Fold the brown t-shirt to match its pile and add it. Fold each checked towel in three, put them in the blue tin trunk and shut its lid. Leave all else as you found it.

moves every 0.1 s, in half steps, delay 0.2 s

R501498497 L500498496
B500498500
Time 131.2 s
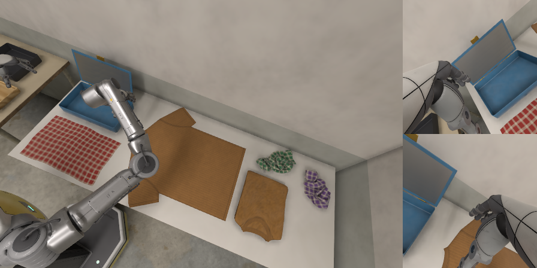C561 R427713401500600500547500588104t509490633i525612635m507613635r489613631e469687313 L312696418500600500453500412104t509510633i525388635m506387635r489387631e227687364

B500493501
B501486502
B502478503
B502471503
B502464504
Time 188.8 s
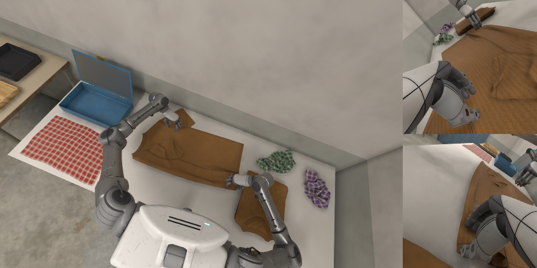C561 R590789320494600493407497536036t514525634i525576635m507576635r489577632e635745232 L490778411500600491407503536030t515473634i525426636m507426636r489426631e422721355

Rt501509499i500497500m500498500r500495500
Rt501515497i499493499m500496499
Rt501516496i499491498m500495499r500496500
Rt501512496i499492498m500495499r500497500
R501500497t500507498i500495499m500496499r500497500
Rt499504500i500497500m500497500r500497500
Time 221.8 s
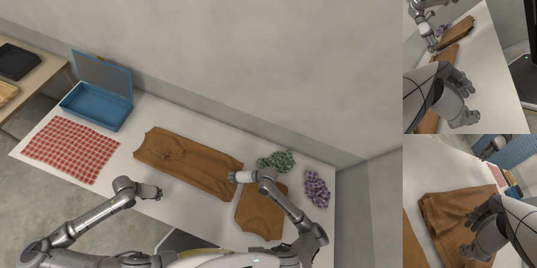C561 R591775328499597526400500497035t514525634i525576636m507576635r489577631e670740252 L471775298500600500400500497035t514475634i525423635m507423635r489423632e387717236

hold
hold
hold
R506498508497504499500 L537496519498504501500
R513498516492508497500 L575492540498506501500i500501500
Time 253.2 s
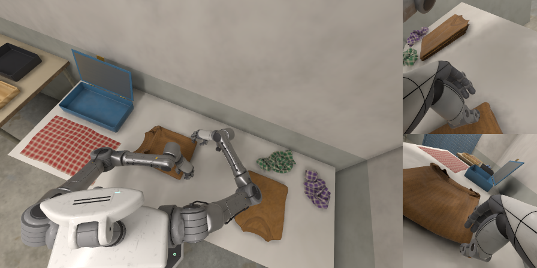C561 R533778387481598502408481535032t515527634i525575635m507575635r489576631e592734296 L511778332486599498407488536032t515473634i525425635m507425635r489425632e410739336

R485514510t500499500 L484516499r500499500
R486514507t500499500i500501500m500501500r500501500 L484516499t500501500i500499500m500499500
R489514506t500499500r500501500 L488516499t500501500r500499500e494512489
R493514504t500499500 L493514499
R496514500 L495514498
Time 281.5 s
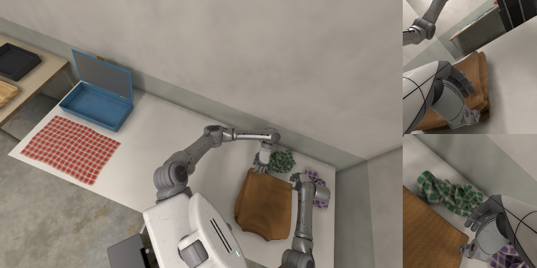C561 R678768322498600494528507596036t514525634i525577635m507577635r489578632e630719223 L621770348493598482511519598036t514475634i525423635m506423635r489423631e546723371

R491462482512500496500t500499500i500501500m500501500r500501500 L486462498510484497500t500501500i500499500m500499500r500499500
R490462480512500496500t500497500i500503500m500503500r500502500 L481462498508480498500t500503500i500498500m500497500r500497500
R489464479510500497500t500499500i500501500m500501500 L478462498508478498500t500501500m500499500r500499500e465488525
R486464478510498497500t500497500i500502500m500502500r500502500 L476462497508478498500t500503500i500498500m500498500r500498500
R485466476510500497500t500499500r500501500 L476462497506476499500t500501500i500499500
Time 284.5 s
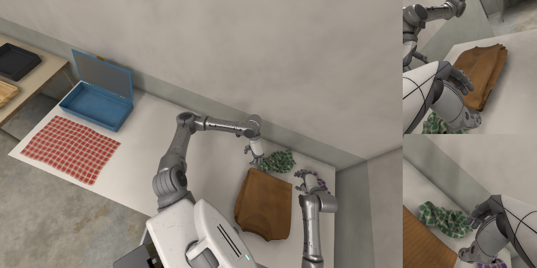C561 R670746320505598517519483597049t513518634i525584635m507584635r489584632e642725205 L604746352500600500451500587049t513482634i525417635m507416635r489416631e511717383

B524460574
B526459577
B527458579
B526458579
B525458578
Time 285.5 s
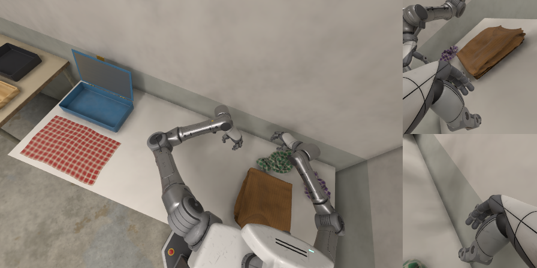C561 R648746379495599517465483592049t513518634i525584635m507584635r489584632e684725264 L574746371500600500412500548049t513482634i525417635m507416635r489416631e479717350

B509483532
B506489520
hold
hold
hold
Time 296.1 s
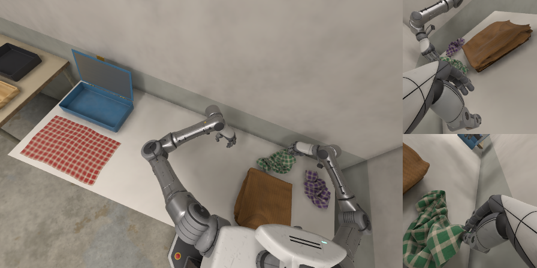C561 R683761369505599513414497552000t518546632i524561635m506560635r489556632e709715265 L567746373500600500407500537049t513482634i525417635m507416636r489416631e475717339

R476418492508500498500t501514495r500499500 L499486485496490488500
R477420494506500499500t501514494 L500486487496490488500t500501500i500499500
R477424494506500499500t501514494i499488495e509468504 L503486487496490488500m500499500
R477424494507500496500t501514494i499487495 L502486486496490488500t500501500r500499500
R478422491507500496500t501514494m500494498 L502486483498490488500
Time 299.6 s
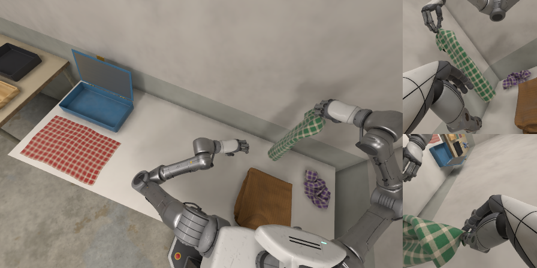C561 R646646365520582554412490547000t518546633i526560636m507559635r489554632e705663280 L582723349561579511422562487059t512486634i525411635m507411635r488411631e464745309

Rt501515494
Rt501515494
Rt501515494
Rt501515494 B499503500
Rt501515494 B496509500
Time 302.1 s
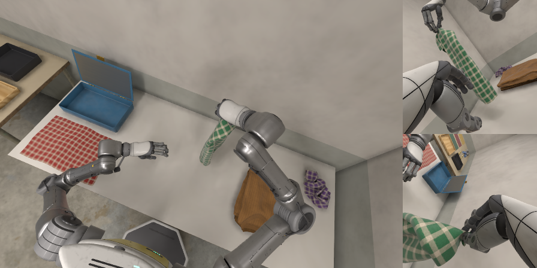C561 R543646354521582554413490548000t518546633i526560636m507559635r489554632e604663268 L478724339561579510422562488059t512486634i525411635m507411635r488411631e363746301

Rt501515494 B494511500
Rt501515494
Rt501515494
Rt501515494
Rt501515494
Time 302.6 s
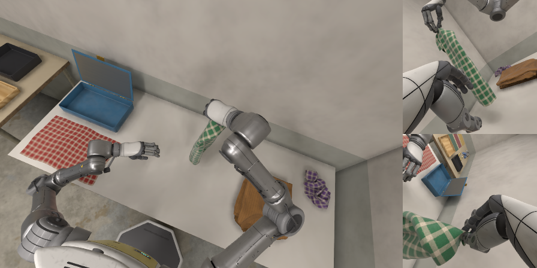C561 R536646353521582554413490549000t518546633i526560636m507559635r489554632e593663267 L470724338561579510422562488059t512486634i525411635m507411635r488411631e353746300

Rt501515494
Rt501515494
Rt501515494
Rt501515494
Rt501515494
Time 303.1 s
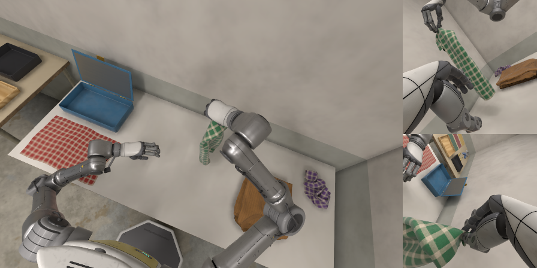C561 R536646353521582554413490549000t518546633i526560636m507559635r489554632e593663267 L470724338561579510422562488059t512486634i525411635m507411635r488411631e353745300

Rt501515494
Rt501515494
Rt501515494
Rt501515494
Rt501515494
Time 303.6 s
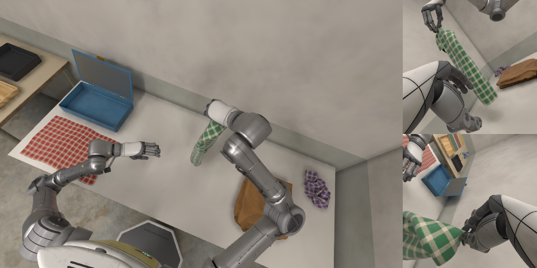C561 R536646353521582554413490549000t518546633i526560636m507559635r489554632e593663267 L471724338561579510422562488059t512486634i525411635m507411635r488411631e353745300

Rt501515494
Rt501515494
Rt501515494
Rt501515494
Rt501515494
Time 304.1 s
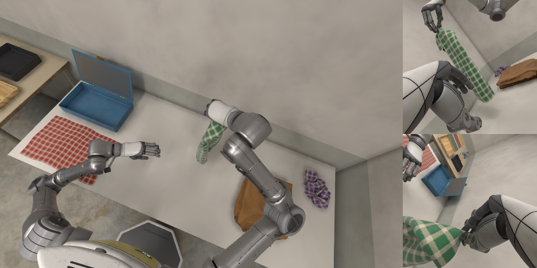C561 R536646353521582554413490549000t518546633i526560636m507559635r489554632e593663267 L471724338561579510422562488059t512486634i525411635m507411635r488411631e353745300

Rt501515494
Rt501515494
Rt501515494
Rt501515494
Rt501515494
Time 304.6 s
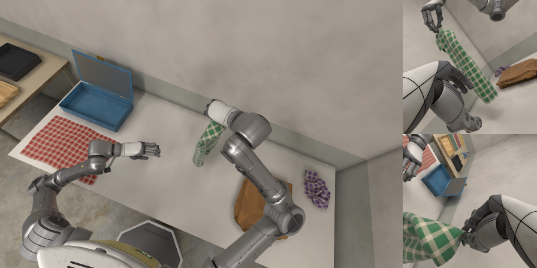C561 R536646353521582554413490549000t518546633i526560636m507559635r489554632e593663267 L471724338561579510422562488059t512486634i525411635m507411635r488411631e353745300

Rt501515494
Rt501515494
Rt501515494
Rt501515494
Rt501515494
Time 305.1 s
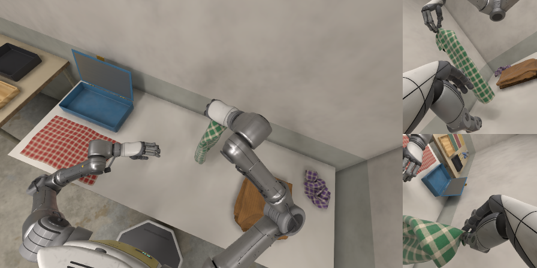C561 R536646353521582554413490549000t518546633i526560636m507559635r489554632e593663267 L471724338561579510422562488059t512486634i525411635m507411635r488411631e353745300

Rt501515494
Rt501515494
Rt501515494
Rt501515494
Rt501515494
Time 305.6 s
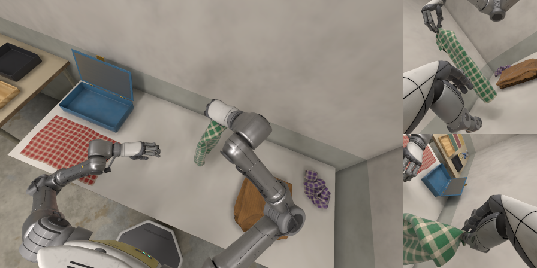C561 R536646353521582554413490549000t518546633i526560636m507559635r489554632e593663267 L471724338561579510422562488059t512486634i525411635m507411635r488411631e353745300

Rt501515494
Rt501515494
Rt501515494
Rt501515494
Rt501515494
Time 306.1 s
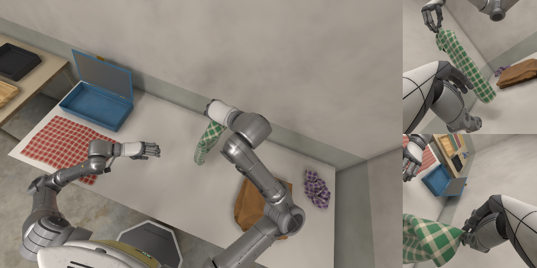C561 R536646353521582554413490549000t518546633i526560636m507559635r489554632e593663267 L471724338561579510422562488059t512486634i525411635m507411635r488411631e353745300

Rt501515494
Rt501515494
Rt501515494
Rt501515494
Rt501515494
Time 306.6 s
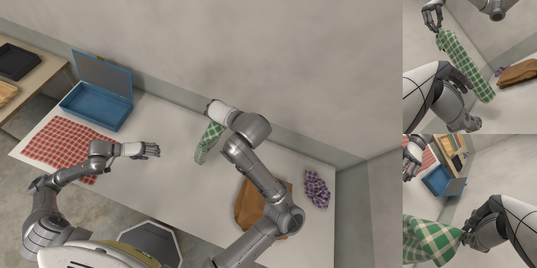C561 R536646353521582554413490549000t518546633i526560636m507559635r489554632e593663267 L471724338561579510422562488059t512486634i525411635m507411635r488411631e353745300

Rt501515494
R501502497500496500500t501515494 L505494504495494498500
R500504496500494500500t501515494 L510488511487488496500
R501508497500492500500t501515494 L514486513484486495500
R503508496500490500500t501515494 L514486513482484496500
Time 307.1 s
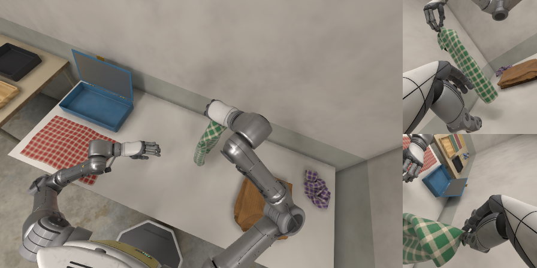C561 R536646353520582554413490548000t518546633i526560636m507559635r489554632e594663267 L471723338561579509423562486059t512486634i525411635m507411635r488411631e354746300

R501508497500490500500t501515494 L514484513482484496500
R500506496500490500500t501515494 L514484513483486493500
R500508496500490500500t501515494 L514486513483488493500
R501508497500490500500t501515494 L512486514484488495500
R501508497500490500500t501515494 L514484513482488496500
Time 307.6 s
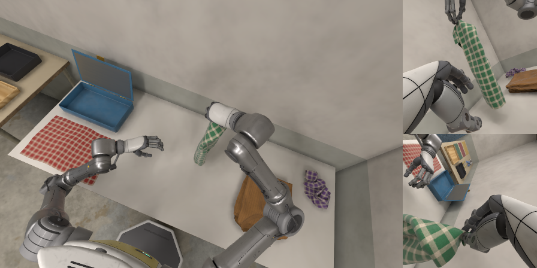C561 R536649353515582556409490539000t518546633i526560636m507559635r489554632e594665267 L475719343565576504430561464059t512486634i525411635m507411635r488411631e362751302

R500508496500490500500t501515494 L514484513481488494500
R500508496501490502500t501515494 L514484513481488494500
R501508497500490500500t501515494 L513484511484488495500
R501508497500490500500t501515494 L513484511484490495500
R501508497500490500500t501515494 L514484513481490494500
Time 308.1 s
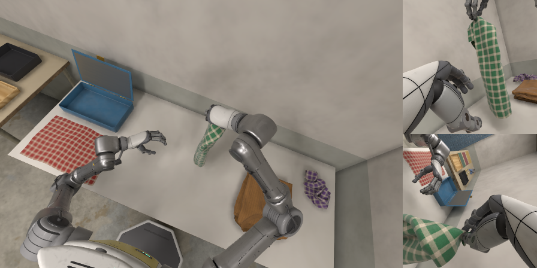C561 R536652353509582557405489530000t518546633i526560636m507559635r489554632e595668266 L479716347568573498438557446059t512486634i525411635m507411635r488411631e371754305

R501510497500490500500t501515494 L514484513481490494500
R501510497500488500500t501515494 L514486513484490495500
R500510496500488500500t501515494 L514484513484492495500
R500508496500490500500t501515494 L515484512481492494500
R499508498500490500500t501515494 L513484511481492494500
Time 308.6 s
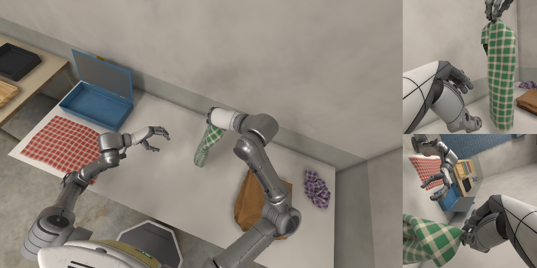C561 R536655353504582558403490521000t518546633i526560636m507559635r489554632e595671267 L483712351572569493446549432059t512486634i525411635m507411635r488411631e379755308

R499510498500488500500t501515494 L513484511483492493500
R501510497500488500500t501515494 L513484511484492495500
R501510497500488500500t501515494 L515484512484494495500
R500510496500488500500t501515494 L515484512483494493500
R499510498500488500500t501515494 L514484511480494492500
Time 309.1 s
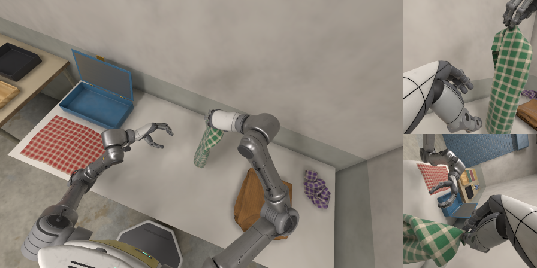C561 R536658353498582558401490511000t518546633i526560636m507559635r489554632e595674267 L487708354576563486453540421059t512486634i525411635m507411635r488411631e386754311

R499510498500486500500t501515494 L514484511480494492500e536500508
R499510498500486500500t501515494 L514484513481496494500e534498509
R501510497500488500500t501515494 L515484512481496494500e531496511
R501510497500488500500t501515494 L514484511482496491500
R498512496500486500500t501515494 L514484511482496491500
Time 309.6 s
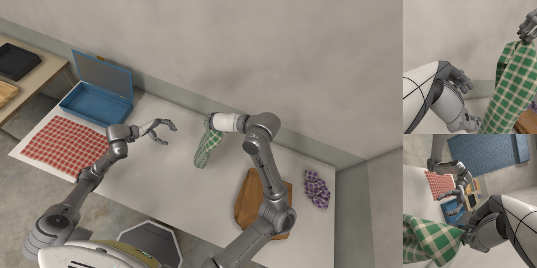C561 R536661353491582557401490498000t518546633i526560636m507559635r489554632e595677268 L491704358581555479459527413059t512486634i525411635m507411635r488411631e395754314

R499512498500486500500t501515494 L514484511480498492500
R499512498500486500500t501515494 L514484511480498492500
R499512498500486500500t501515494 L514484511481498490500
R501512497499486498500t501515494 L516484510481498490500
R501510497499486498500t501515494 L516484510480498492500
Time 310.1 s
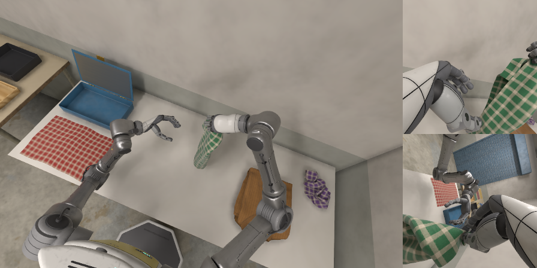C561 R536665353483581556402489486000t518546633i526560636m507559635r489554632e594679269 L496700361585544472463514408059t512486634i525411635m507411635r488411631e401752317

R499510498500486500500t501515494 L516484510480498492500
R499512498500486500500t501515494 L516484510482500491500
Rt501515494 L510490506487500493500
R498502496500496500500t501515494
Rt501515494
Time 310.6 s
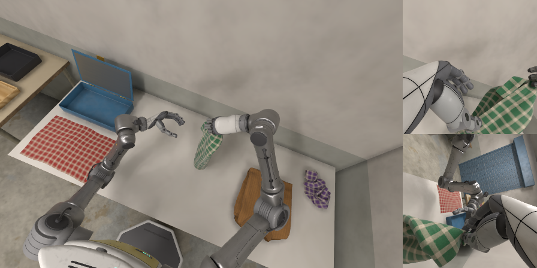C561 R537668353477582553404490474000t518546633i526560636m507559635r489554632e592681271 L501695364588532466464501407059t512486634i525411635m507411635r488411631e408751318

Rt501515494
Rt501515494
Rt501515494
R498498501t501515494 L498498501
Rt501515494
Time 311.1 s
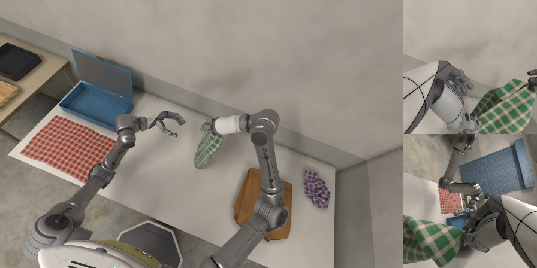C561 R536669353476582553404490473000t518547633i526560636m507559635r489554632e592681272 L501695364589531466464500407059t512486634i525411635m507411635r488411631e409751318

R497498499t501515494
Rt501515494
Rt501515494
Rt501515494
Rt501515494
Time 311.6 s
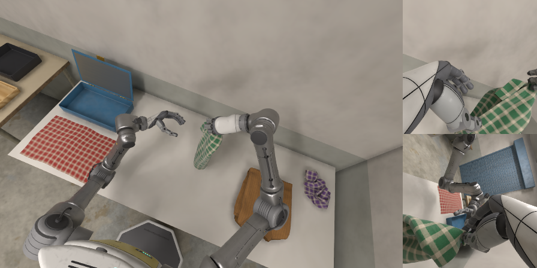C561 R536669353476582553404490473000t518547633i526560636m507559635r489554632e592681272 L501695364589531466464500407059t512486634i525411635m507411635r488411631e409751318

Rt501515494
Rt501515494
Rt501515494 L500496500500502500500t500499500i500501500m500502500r500501500
Rt501515494 L513486511500514500500t500497500m500501500r500503500
Rt501515494 L528474524500528500500t500492499i500505500m500502499r500506500
Rt501515494 L537466528500534500500t500498500i500503500m500503500r500502500
Rt501515494 L537466528500534500500t501497500i500505500m500505500r500504500
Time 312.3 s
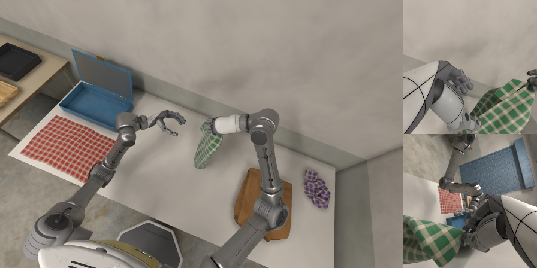C561 R536668353476582553404490473000t518547633i526560636m507559635r489554632e592681272 L502694365587531462460500408057t513486634i525412635m507413636r488412631e409749320

Rt501515494 L534468523502532499500t500497500i500505500r500504500
Rt501515494 L532470517502530499500i500505500m500505500r500505500
Rt501515494 L531476511500524500500t501496500i500505500m500505500r500505500
Rt501515494 L529480508500520500500i500505500m500505500r500505500
Rt501515494 L526486502500514500500t500497500i500504500m500505500r500505500
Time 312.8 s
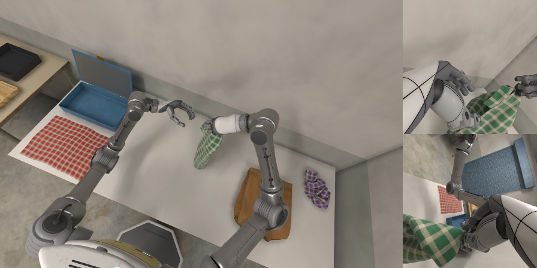C561 R536669353476582553404490473000t518547633i526560636m507559635r489554632e592681272 L511687371571531437434500425044t514479634i525419635m507418635r488419631e416732333

Rt501515494 L524490499502508499500t501497500i500504500m500505500r500504500
Rt501515494 L521494493t501496500m500503500
Rt501515494 L519496488500500500500
Rt501515494 L516498487t500495499i500503499m500502499
Rt501515494 L516500487t500501500i500501500m500501500
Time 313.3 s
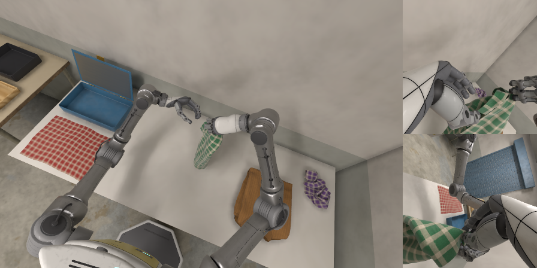C561 R536669353476582553404490473000t518547633i526560636m507559635r489554632e592681272 L518684372563531429425500433033t514475634i525426635m507426635r489426631e422724337

Rt501515494 L517502485t500499500
Rt501515494 L517504480t500494499i499502500m500501500
Rt501515494 L513508477t500501500i500499500m500499500
Rt501515494 L512510476t500501500
Rt501515494 L509512475t499503501
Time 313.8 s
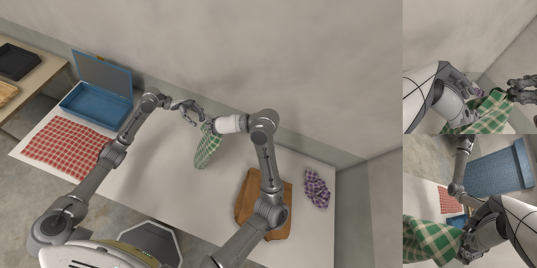C561 R536669353476582553404490473000t518547633i526560636m507559635r489554632e592681272 L523684369564531429426500433028t515471634i525428635m507427635r489426631e425725336

Rt501515494 L508512471
Rt501515494 L504510478
Rt501515494
Rt501515494
Rt501515494
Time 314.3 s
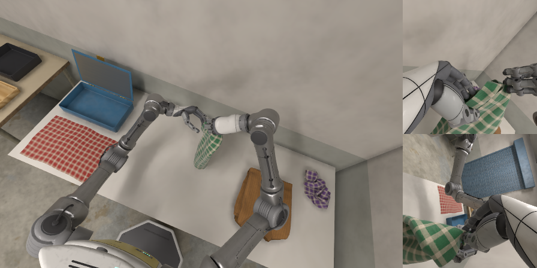C561 R536669353476582553404490473000t518547633i526560636m507559635r489554632e592681272 L526688362564531429426500433030t515473634i525426635m507426635r489426631e426730333

Rt501515494
Rt501515494
Rt501515494
Rt501515494 L496496497
Rt501515494
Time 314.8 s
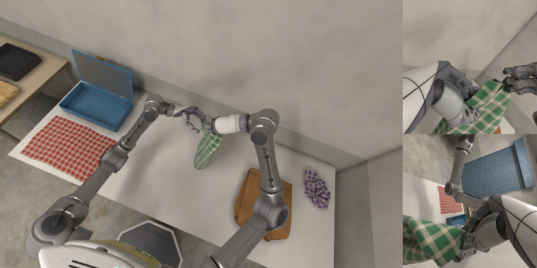C561 R536669353476582553404490473000t518547633i526560636m507559635r489554632e592681272 L526688362564531429426500433030t515472634i525426635m507426635r489426631e426730333

Rt501515494
Rt501515494
Rt501515494
Rt501515494
Rt501515494 Lt500499500m500501500r500501500
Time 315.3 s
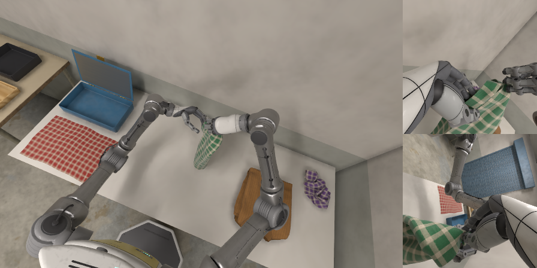C561 R536669353476582553404490473000t518547633i526560636m507559635r489554632e592681272 L526688362564531429426500433030t515472634i525426635m507426635r489426631e426730333

Rt501515494 L500500496t500498500m499500500r500503500
Rt501515494 L502500495t501493499i500503500m500501500r500505500
Rt501515494 L502500495t500498500i500501500m500502500r500502500
Rt501515494 L500498496t500498500i500504500m500504500r500502500
Rt501515494 Lt500497500i500502500m500501500r500502500
Rt501515494 Lt500501500i500499500r500501500
Rt501515494 Lt500500501i500501500m500501500
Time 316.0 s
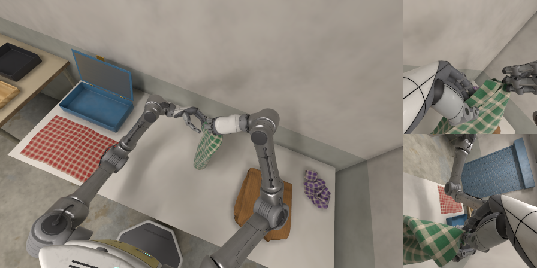C561 R536669353476582553404490473000t518547633i526560636m507559635r489554632e592681272 L527688362564531429426500433023t515468634i525429635m506429635r489430631e426730333

Rt501515494 Lt500495499i499503500m500502500r500503500
Rt501515494 Lt500500501i500499500m500501500r500501500
Rt501515494 Lt500498500i500502500m500503500r500502500
Rt501515494 Lt500499500i500501500m500501500r500502500
Rt501515494 Lt501490497i499506499m500502499r500503500
Rt501515494 Lt500499500i500501500m500502500r500499500
Rt501515494 Lt499500500m501500500r500499500
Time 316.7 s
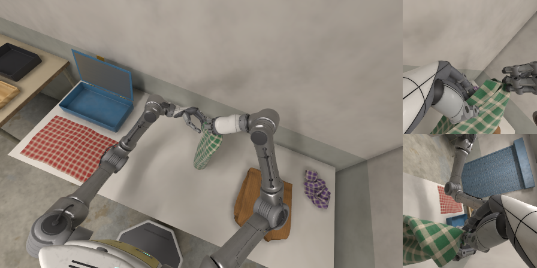C561 R536669353476582553404490473000t518547633i526560636m507559635r489554632e592681272 L527688362564531429426500433018t516466634i525431635m506432635r489433631e426730333

Rt501515494 Lt500497499i500501500m500501500r500502500
Rt501515494 Lt500500501i500501500m500501500r500502500
Rt501515494 Lt500501500i500499500m500499500r500502500
Rt501515494 Lt500495499i500503500m500502500r500502500
Rt501515494 Lt500501500i500501500r501500500
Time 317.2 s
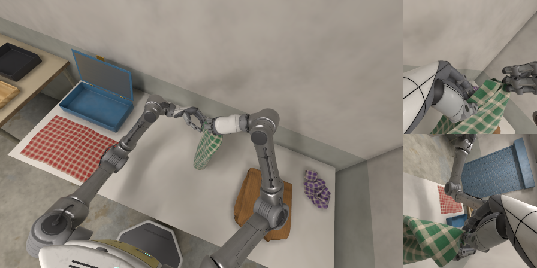C561 R536669353476582553404490473000t518547633i526560636m507559635r489554632e592681272 L527688362564531429426500433011t517461634i524434635m506433635r489436631e426730333

Rt501515494 Lt500499500i500501500m499500500r500501500
Rt501515494 Lt500493498i500503499m500502499r500502500
Rt501515494 Lt500501501i500501501m500502501r499500500
Rt501515494 Lt500501501i500503501m500504501r500501500
Rt501515494 Lt499505502i500500501m500501501r500501500
Rt501515494 Lt500493498i500504498m500502499r500504500
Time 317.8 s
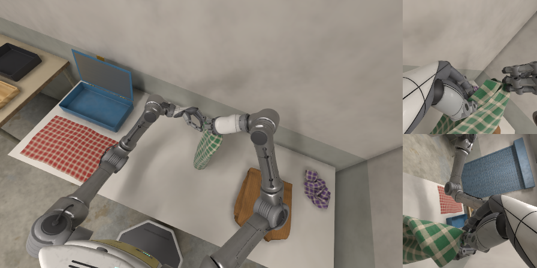C561 R536669353476582553404490473000t518547633i526560636m507559635r489554632e592681272 L527688362564531429426500433004t517457633i524437635m506436635r489438631e426730333

Rt501515494 Lt500499500i500502499m500502499r500501500
Rt501515494 Lt500497500i500505500m500505500r500504500
Rt501515494 Lt500499501i500502501r500505500
Rt501515494 Li500504500m500504500
Rt501515494 Lt501496500i500505500m500505500r500506500
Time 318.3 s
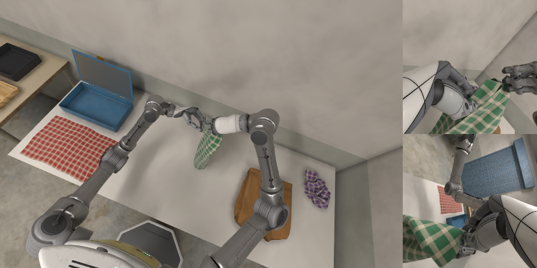C561 R536669353476582553404490473000t518547633i526560636m507559635r489554632e592681272 L527688362564531429426500433002t517458634i525440635m506439635r489440631e426730333

Rt501515494 Lt501495500m500505500r500505500
Rt501515494 Li500506499m500505500
Rt501515494 Lt501494499i500504499m500502499
Rt501515494 Lt502487495i498508497m500505497
Rt501515494 Lt503479492i497512495m500507496
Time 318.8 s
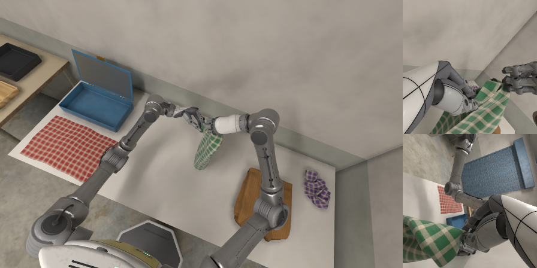C561 R536669353476582553404490473000t518547633i526560636m507559635r489554632e592681272 L527688362564531429426500433000t517457636i525444636m506444637r489448632e426730333

Rt501515494 Lt503475490i496514494m499509496
Rt501515494 Lt503475490
Rt501515494 Lt503476490
Rt501515494 Lt503476490
Rt501515494 Lt503476490
Rt501515494 Lt503476490
Rt501515494 Lt503476490
Rt501515494 Lt503476490
Rt501515494 L489490501504498503500t503476490
Rt501515494 L481482507508494507500t503476490
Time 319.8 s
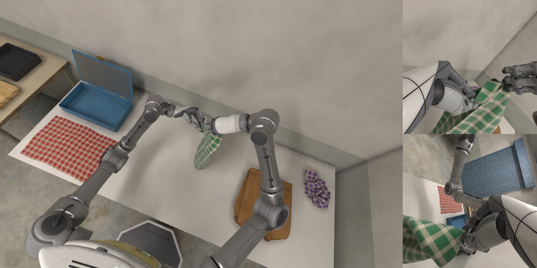C561 R536669353476582553404490473000t518547633i526560636m507559635r489554632e592681272 L527688362564531429426500433000t517456635i525444636m506446636r489449632e426730333

Rt501515494 L477476507512490510500t503476490
Rt501515494 L478474505512488510500t503476490
Rt501515494 L479474504510488511500t503476491
Rt501515494 L483474502511488512500t503476491
Rt501515494 L483472502512488514500t503476490
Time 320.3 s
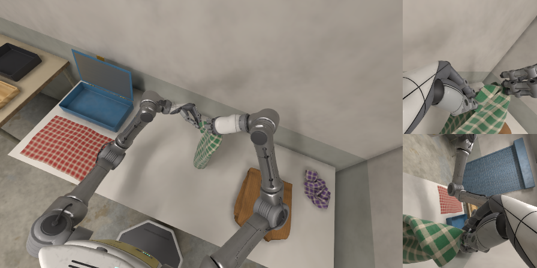C561 R536669353476582553404490473000t518547633i526560636m507559635r489554632e592681272 L523684364566540436430500428000t517456635i524444636m506446636r489449632e423727335

Rt501515494 L484470499513488516500t503477490e498466517
Rt501515494 L484468495513486516500t503477490
Rt501515494 L485468492513486516500t503477490
Rt501515494 L486466491514484518500t503477491
Rt501515494 L486466491515484519500t503477491
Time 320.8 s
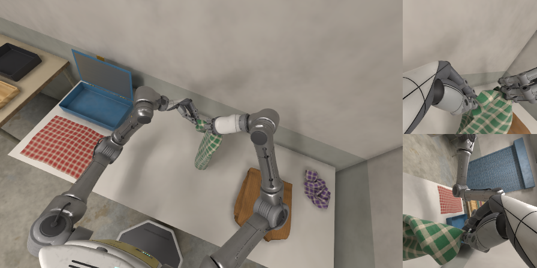C561 R536669353476582553404490473000t518547633i526560636m507559635r489554632e592681272 L519677365566556451440500420000t517456635i524444636m506446636r489449632e420719340

Rt501515494 L489476492509488513500t503477491
Rt501515494 Lt503477491
Rt501515494 Lt503477491
Rt501515494 L499498498t503477491
Rt501515494 Lt503477491
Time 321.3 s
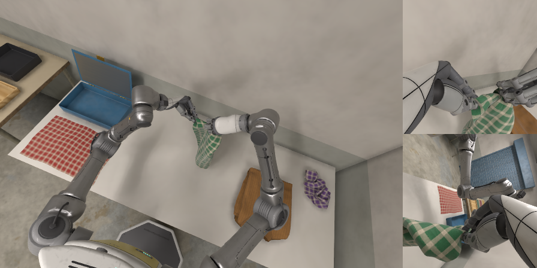C561 R536669353476582553404490473000t518547633i526560636m507559635r489554632e592681272 L517672364564567462449500414000t517456635i524444636m506447636r489449632e420710343

Rt501515494 Lt503477491
Rt501515494 Lt503477491
Rt501515494 L498498496t503477491
Rt501515494 Lt503477491
Rt501515494 Lt503477491
